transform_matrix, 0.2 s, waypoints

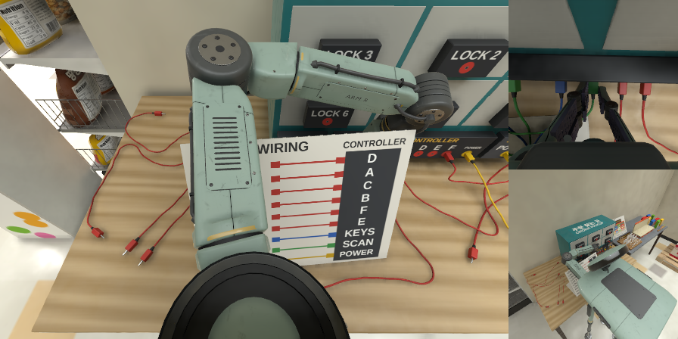R 641 -301 66, 27 1 -96, 1 -100 -1, 16. Base. Head 0 53. Camera 229 0 561, 60 0 -80, 0 -100 0
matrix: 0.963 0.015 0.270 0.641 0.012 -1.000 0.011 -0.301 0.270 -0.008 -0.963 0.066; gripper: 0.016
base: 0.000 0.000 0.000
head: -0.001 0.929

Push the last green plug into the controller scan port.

matrix: 0.969 0.015 0.248 0.641 0.013 -1.000 0.012 -0.301 0.248 -0.008 -0.969 0.067; gripper: 0.000
